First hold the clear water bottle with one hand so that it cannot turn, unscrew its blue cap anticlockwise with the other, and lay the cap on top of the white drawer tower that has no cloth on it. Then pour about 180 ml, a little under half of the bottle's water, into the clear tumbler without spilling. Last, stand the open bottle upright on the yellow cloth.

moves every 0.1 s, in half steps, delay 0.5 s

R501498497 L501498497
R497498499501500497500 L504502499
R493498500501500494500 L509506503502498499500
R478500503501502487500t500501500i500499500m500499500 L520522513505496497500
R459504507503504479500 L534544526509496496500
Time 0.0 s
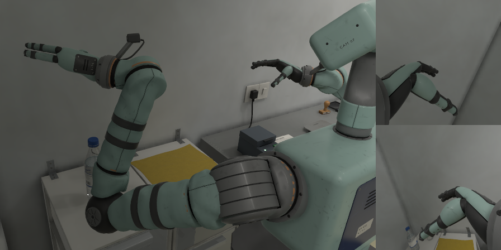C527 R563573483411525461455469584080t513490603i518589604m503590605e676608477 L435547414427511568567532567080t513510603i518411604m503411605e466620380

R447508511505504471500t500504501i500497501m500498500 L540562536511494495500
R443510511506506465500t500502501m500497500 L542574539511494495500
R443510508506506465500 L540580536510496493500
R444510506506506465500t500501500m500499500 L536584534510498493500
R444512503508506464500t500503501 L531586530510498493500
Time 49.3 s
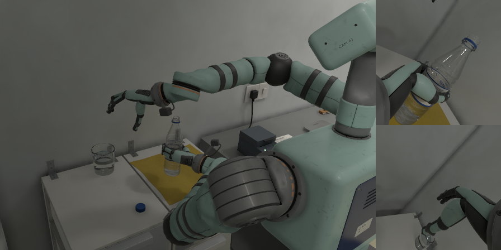C527 R463599446455589507416456530070t512498605i518581605m503580606e569565470 L500648496462503593593504537033t513482604i517433605m502440607e509644399

hold
L502496499
L502496499
hold
hold
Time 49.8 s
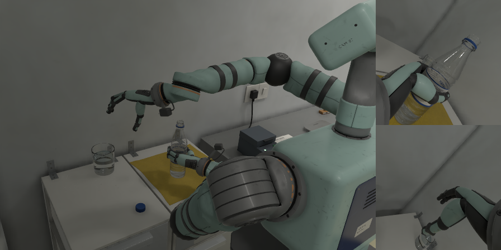C527 R463598446455589507416456530070t512498605i518581605m503580606e569564470 L501652497464503593593502536033t513482604i517433605m502440607e511644400

hold
hold
L501496497
hold
hold
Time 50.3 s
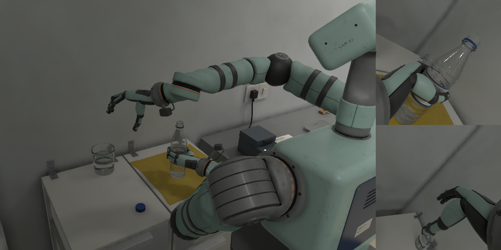C527 R463598446455589507416456530070t512498605i518581605m503580606e569564470 L501652497464503593593502536033t513482604i517433605m502440607e511644400

hold
L502498499t501485497i500505500m501508498
Lt500499500i500501500m500501500
Lt500501500i500499500m500499500
Lt500501500i500499500m500499500
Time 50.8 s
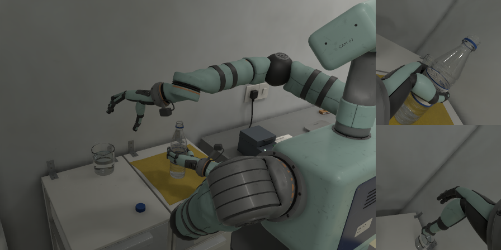C527 R463598446455589507416456530070t512498605i518581605m503580606e569564470 L501652497464503593593502536033t513482604i517433605m502440607e511644400

Lt500501500i500498500m500498499
Li500498500m500498499
Lt500507500i500492500m500488498
Lt499515500i500486499m501484498
Lt499523499i501481498m501478498
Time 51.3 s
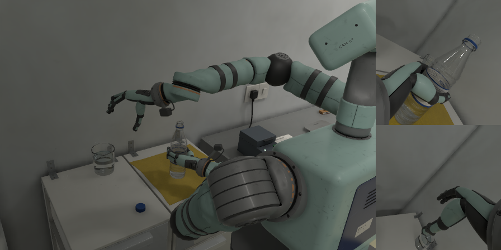C527 R463598446455589507416455530070t512498605i518581605m503580606e569564470 L501652497464503593593502536039t513486604i517431605m502438607e511644400

Lt500520498i501487498m501481499
Lt500511499i501495499m500488500
Lm500495500
hold
hold
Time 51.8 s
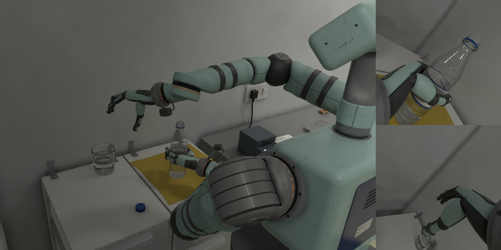C527 R463598446455589507416456530070t512498605i518581605m503580606e569565470 L501652497464503593593502536061t513496604i517419605m503425605e511644400

hold
hold
L502496496
L503496493
L506496487
